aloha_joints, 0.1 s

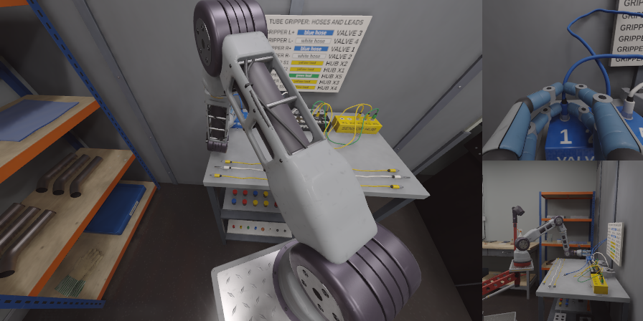R joints -12 53 112 -145 79 -98, 1005 14 89, 93 -37 3, -37 -93 -1, 0, tips 18 -6 147, 18 8 146, -18 14 145, -18 -9 146. Torso joints 410. Camera 287 166 500, 64 -20 -74, -30 -95 0
[-0.214, 0.927, 1.946, -2.537, 1.383, -1.717, 0.00, 0.018, -0.006, 0.147, 0.018, 0.008, 0.146, -0.018, 0.014, 0.145, -0.018, -0.009, 0.146, 0.410]

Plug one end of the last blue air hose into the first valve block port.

[-0.215, 0.927, 1.949, -2.537, 1.387, -1.717, 0.22, 0.018, -0.030, 0.147, 0.018, 0.029, 0.147, -0.018, 0.030, 0.146, -0.018, -0.030, 0.147, 0.410]
